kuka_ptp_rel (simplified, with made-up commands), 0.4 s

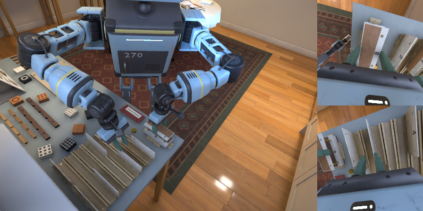R joints 126 31 -117 94 -80 49 14, 567 -111 94, 17 30 -94, 69 -71 -10, 24. L joints 114 21 -101 100 87 -79 -57, 470 56 74, 1 0 -100, 70 -72 1, 57. Torso joints 423. Base. Camera 993 -70 767, -69 14 -71, 12 99 8

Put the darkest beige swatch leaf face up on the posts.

R: PTP_REL {A1 0.87, A2 -1.35, A3 -1.79, A4 0.11, A5 -4.68, A6 -0.39, A7 2.96}
L: PTP_REL {A1 -0.19, A2 0.03, A3 -0.07, A4 -0.07, A5 -0.20, A6 0.12, A7 -0.06}
L: GRIP(51.2)
